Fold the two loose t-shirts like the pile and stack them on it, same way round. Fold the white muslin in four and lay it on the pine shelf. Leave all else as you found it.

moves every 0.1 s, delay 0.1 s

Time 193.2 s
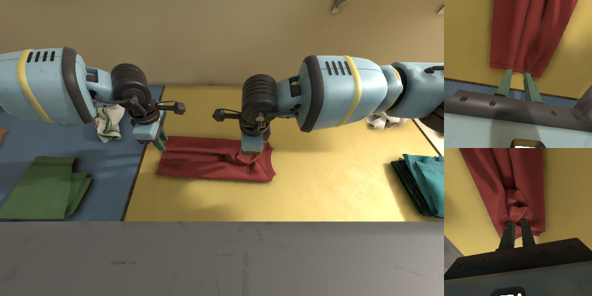C558 R519611320501599510506490599009e593541297 L454612322500600500494500400026e390535286 E500558

R499507532503500500491
R500512527502500500500
R501517521
R501521512501500500500
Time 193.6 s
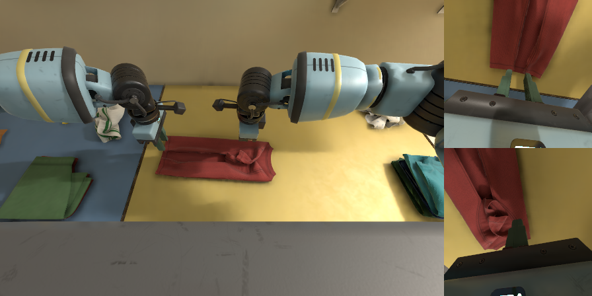C558 R519615330501599513506487599000e590543297 L454612322500600500494500400026e390535286 E500558

R500522505
R500519500
R500514498
R500508496
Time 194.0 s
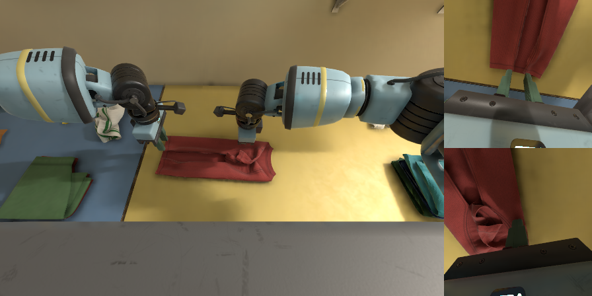C558 R519623333501599514506486599000e588548298 L454612322500600500494500400026e390535286 E500558

R500503495
R500500494
R500500492
R500499491
